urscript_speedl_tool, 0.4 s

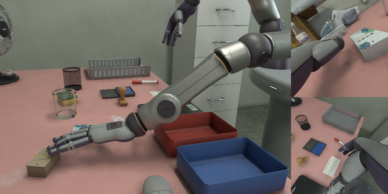R 114 118 1088, -23 88 -41, -33 33 89, 106, tips 16 -12 136, 28 115 137, 5 116 138, -18 116 134. L -139 394 601, -38 93 1, 91 37 18, 45, tips 64 -101 76, 33 -159 105, 5 -166 115, -22 -162 104. Camera 373, 0 33 94, 100 -1 0

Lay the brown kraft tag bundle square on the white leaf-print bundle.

speedl(in_tool([0.000, 0.000, 0.000, 0.00, 0.00, 0.00]), a=5) # right
rq_move(0) # right
set_thumb([0.000, 0.000, 0.000]) # right
set_index([0.000, 0.000, 0.000]) # right
set_middle([0.000, 0.000, 0.000]) # right
set_ring([0.000, 0.000, 0.000]) # right
speedl(in_tool([-0.029, 0.058, -0.040, -0.17, -0.10, 0.18]), a=5) # left
rq_move(183) # left
set_thumb([-0.002, -0.001, -0.001]) # left
set_index([0.000, 0.000, 0.000]) # left
set_middle([0.000, 0.000, 0.000]) # left
set_ring([0.000, 0.000, 0.000]) # left
